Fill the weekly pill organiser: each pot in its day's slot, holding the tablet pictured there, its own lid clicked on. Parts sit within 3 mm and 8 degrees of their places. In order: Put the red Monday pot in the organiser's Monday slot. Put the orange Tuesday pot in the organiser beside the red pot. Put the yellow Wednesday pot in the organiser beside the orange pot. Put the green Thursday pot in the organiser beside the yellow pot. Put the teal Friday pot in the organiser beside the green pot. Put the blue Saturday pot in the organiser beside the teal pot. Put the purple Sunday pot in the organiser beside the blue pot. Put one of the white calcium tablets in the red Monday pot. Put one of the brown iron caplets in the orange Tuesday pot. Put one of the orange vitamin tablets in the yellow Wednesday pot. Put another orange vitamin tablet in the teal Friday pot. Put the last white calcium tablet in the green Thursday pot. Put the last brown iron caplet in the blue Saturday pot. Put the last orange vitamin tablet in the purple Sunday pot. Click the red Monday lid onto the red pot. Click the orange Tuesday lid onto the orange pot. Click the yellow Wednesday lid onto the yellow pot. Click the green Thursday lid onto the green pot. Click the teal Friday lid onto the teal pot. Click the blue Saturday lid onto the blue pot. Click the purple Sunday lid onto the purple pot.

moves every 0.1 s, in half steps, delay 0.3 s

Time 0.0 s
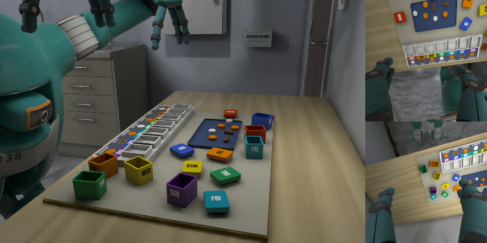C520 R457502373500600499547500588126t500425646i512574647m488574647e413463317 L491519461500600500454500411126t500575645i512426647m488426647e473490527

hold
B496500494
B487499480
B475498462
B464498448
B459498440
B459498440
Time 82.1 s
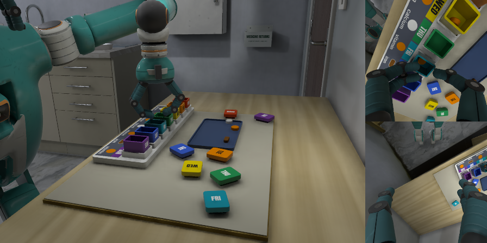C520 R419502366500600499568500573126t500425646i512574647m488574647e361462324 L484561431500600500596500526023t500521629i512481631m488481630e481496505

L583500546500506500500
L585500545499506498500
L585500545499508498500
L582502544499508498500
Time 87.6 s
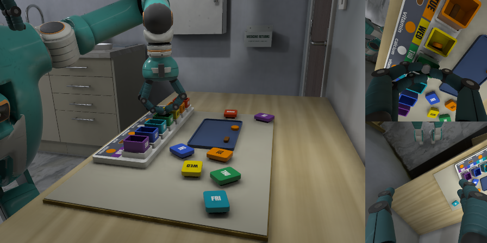C520 R419502366500600499568500573126t500425646i512574647m488574647e361462324 L485562443500600500599500513007t500515630i512486631m488496629e472493516

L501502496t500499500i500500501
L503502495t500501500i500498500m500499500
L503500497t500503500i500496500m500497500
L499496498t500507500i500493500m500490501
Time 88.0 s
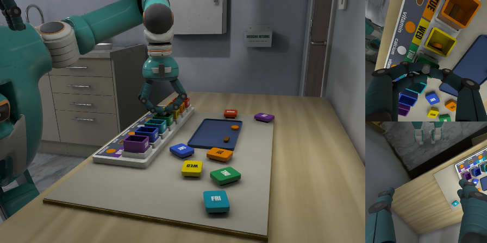C520 R419502366500600499568500573126t500425646i512574647m488574647e361462324 L485562443500600500599500513007t500515630i512487631m488495629e472493516

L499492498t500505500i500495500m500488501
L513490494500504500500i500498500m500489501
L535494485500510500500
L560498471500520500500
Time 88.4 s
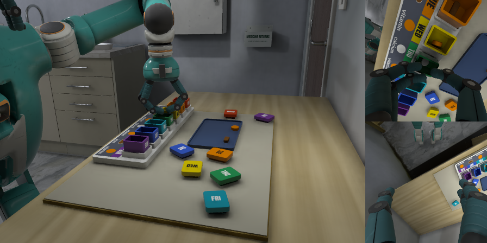C520 R419502366500600499568500573126t500425646i512574647m488574647e361462324 L485562442500600500599500513013t500518630i512483631m488492629e472494515

L584500460500528500500
L599500453500532500500e545522442
L602502452499534498500i500500499
L601508453499534498500
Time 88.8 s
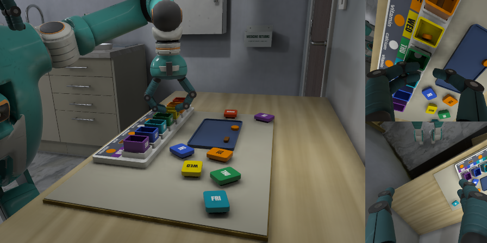C520 R419502367500600499568500573126t500425646i512574647m488574647e361462324 L492561439500600500600500505022t500521630i512481631m488482631e476495511

L597522456499532498500t500499500
L577534464499524498500
L544542478499514498500
L516536491
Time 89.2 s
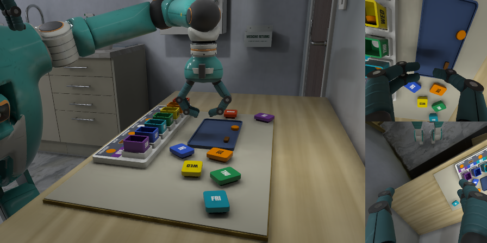C520 R419502366500600499568500573126t500425646i512574647m488574647e361462324 L513562429499600500598501481022t500521630i512481631m488481631e486501498

L504518499
hold
hold
L500512500
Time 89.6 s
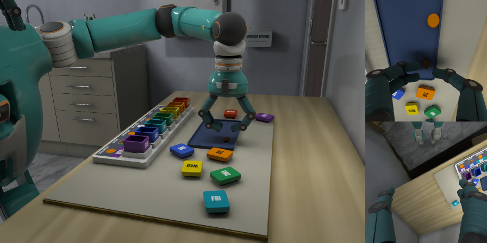C520 R419502366500600499568500573126t500425646i512574647m488574647e361462324 L524570424499600500595501469022t500520630i512481630m488481631e490506489

L501522502500498500500
L501524502
L500518500500498500500
L500510500
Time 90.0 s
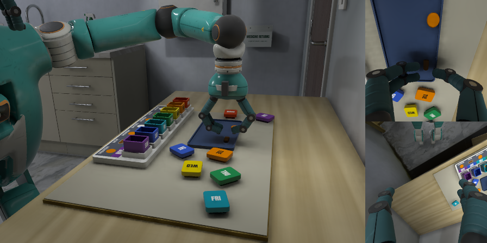C520 R419502366500600499568500573126t500425646i512574647m488574647e361462324 L524571424500600500595500469022t500520630i512481630m488481631e490506489

hold
hold
hold
Lt500495499i500505500m500505500
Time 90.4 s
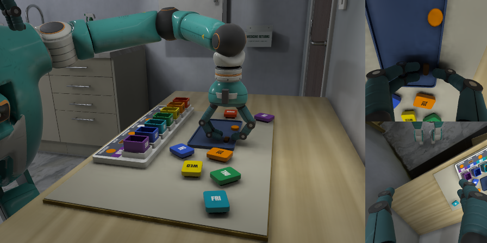C520 R419502366500600499568500573126t500425646i512574647m488574647e361462324 L524575424500600500596500471022t500520630i512481630m488481631e490508489

hold
Lm500505500
Lt500497500i500505500m500505500
Li500505500m500505500
Lt500497500i500505500m500505500
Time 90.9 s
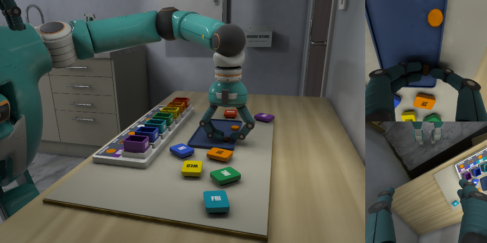C520 R419502366500600499568500573126t500425646i512574647m488574647e361462324 L524575424500600500596500470014t500516629i512485630m488485631e490507489

Lt500497500i500505500m500505500
Lt500496500i500505500m500505500
Lt500500499i500500499m500501499
Lt500498497i500502498m500502497
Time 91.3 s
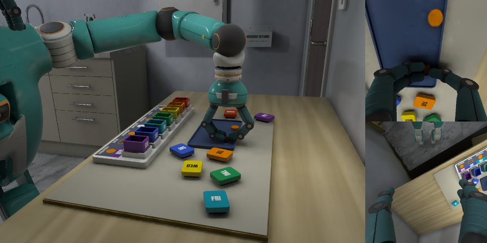C520 R419502366500600499568500573126t500425646i512574647m488574647e361462324 L524575424500600500596500471007t500513629i512490630m488490631e490507489

Lt500496497m500503497
hold
Lt500495498i500504499m500505498
L500498500
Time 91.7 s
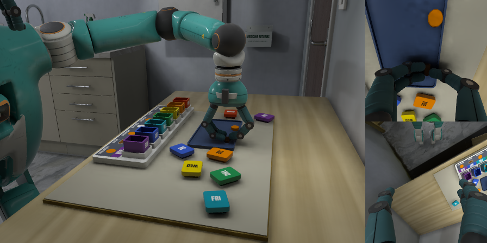C520 R419502366500600499568500573126t500425646i512574647m488574647e361462324 L524575424500600500596500471006t500514629i512490630m488491631e490507489

L500486500i500504498
L500462500
L482442497
L454432493
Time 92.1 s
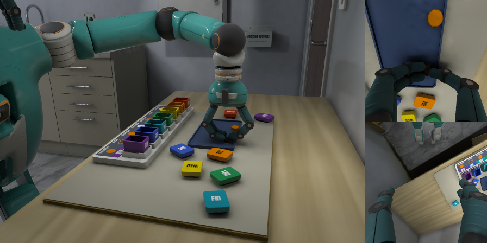C520 R419502366500600499568500573126t500425646i512574647m488574647e361462324 L524575424500600500596500470006t500513630i512491631m488491631e490507489

L425444487
L405468485
L394490482500498500500
L390498483
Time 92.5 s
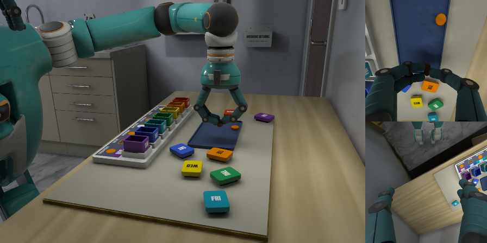C520 R419502366500600499568500573126t500425646i512574647m488574647e361462324 L518562423500600500596500471006t500514630i512491631m488491631e489504491

L390502483e499490496
L392504483e502490487
L405508483501500502500
L431514487
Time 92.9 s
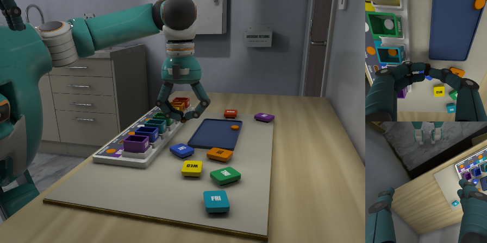C520 R419502366500600499568500573126t500425646i512574647m488574647e361462324 L495560420501600500596499472006t500514630i512491631m488491631e487501494

L462514493
L485508498
hold
hold
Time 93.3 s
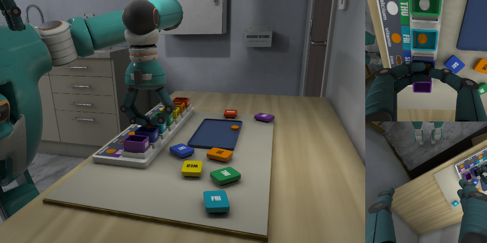C520 R419502366500600499568500573126t500425646i512574647m488574647e361462324 L478562417501600500596499472006t500514630i512491631m488491631e488501490

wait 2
Lt500496498i500503499m500504498
L500502500t500499499i500501499m500501499
Lt500501500i500499500m500499500
L499498498t500502500i500498500m500498500
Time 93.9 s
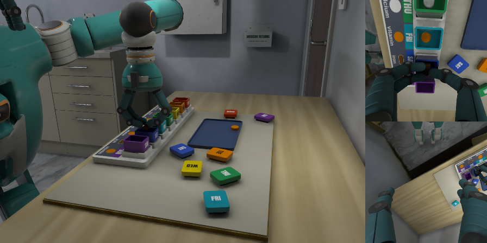C520 R419502366500600499568500573126t500425646i512574647m488574647e361462324 L477562416500600500596500472006t500514630i512491631m488491631e489501490

L499494498t500504500i500496500m500496500
L502490501t500509500i500489500m500489500
L521492513t500507500
L544496522
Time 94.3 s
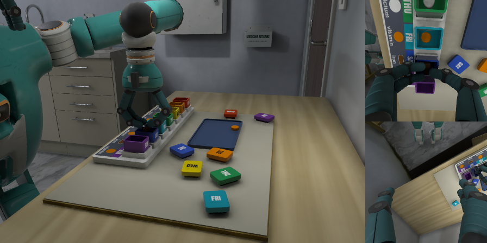C520 R419502366500600499568500573126t500425646i512574647m488574647e361462324 L477562416500600500596500472007t500514630i512490630m488490631e489501490

L571500533t500501500
L588500540
L593500545
L595500544
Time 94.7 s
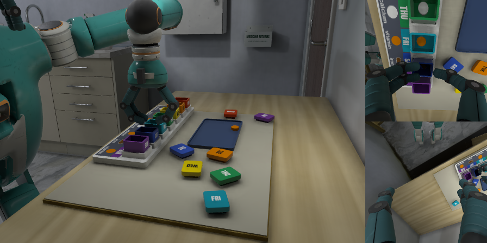C520 R419502366500600499568500573126t500425646i512574647m488574647e361462324 L481561419500600500596500472024t500522630i512480630m488480631e487500493

L595500544
L595500544
L594502547
L594504547
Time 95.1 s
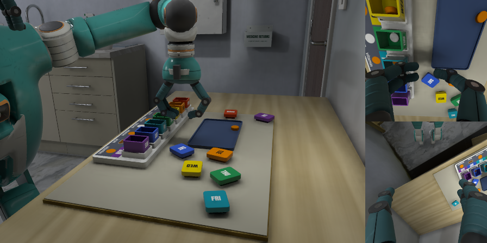C520 R419502366500600499568500573126t500425646i512574647m488574647e361462324 L501561428500600500596500472026t500522630i512479631m488479631e484500500

L591518543
L583532538e509508487
L553542524
L522540510
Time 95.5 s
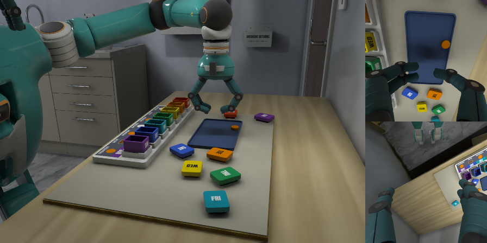C520 R419502366500600499568500573126t500425646i512574647m488574647e361462324 L521561438500600500596500472026t500522630i512479631m488479631e484501502

L505528503
hold
hold
hold
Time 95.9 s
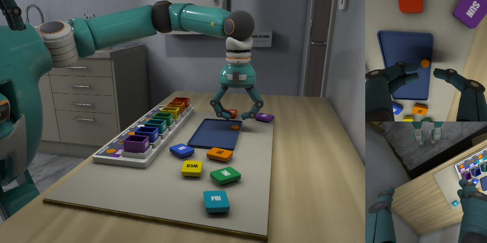C520 R419502366500600499568500573126t500425646i512574647m488574647e361462324 L533569443500600500596500471026t500522630i512479631m488479631e485503499

L500510500
L501522502
L501524502
L500518500
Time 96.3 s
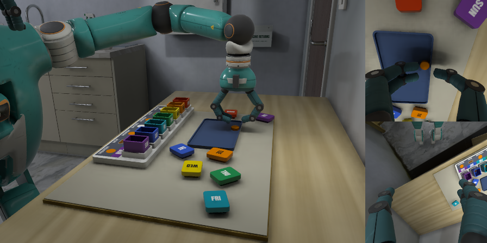C520 R419502366500600499568500573126t500425646i512574647m488574647e361462324 L533571443500600500596500471026t500522630i512479631m488479631e485503499

L500510500
hold
hold
hold
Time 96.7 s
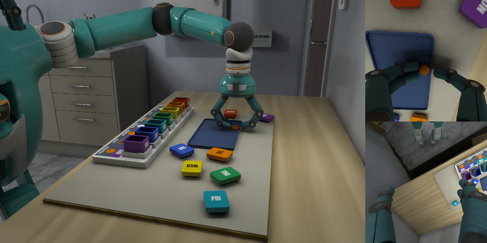C520 R419502366500600499568500573126t500425646i512574647m488574647e361462324 L533575444500600500596500471026t500522630i512479631m488479631e486504499

Lt500493500i500505500m500505500
hold
Li500505500m500505500
Lt500497500i500505500m500506500
Lt500498500i500505500m500505500
Lt500498500i500505500m500506500
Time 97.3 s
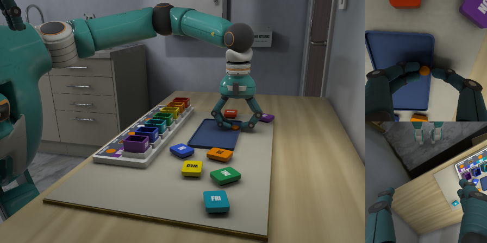C520 R419502366500600499568500573126t500425646i512574647m488574647e361462324 L533575444500600500596500471018t500517630i512482631m488482631e486504499

Lt500501499i500501499m500501499
Lt500499497i500502498m500502497
Lt500496496i500503497m500504496
hold
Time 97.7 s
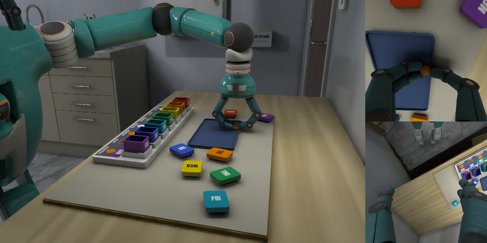C520 R419502366500600499568500573126t500425646i512574647m488574647e361462324 L533575444500600500596500471012t500515630i512486631m488486632e486504499

Lt500495498i500504498m500504498
hold
L500486500m500504499
L500466500
